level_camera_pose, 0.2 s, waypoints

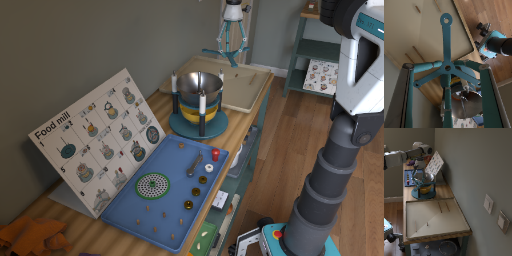R 159 488 1153, 0 100 0, 9 0 -100, 33, tips 0 -24 199, 20 12 199, -19 11 199. Base. Camera 717, 0 61 79, 100 -1 0
R540622538500600500509500400033t500500500i500500500m500500500 B500500500

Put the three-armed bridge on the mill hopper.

R529618524500600500509500400018t500510498i489493496m511493496
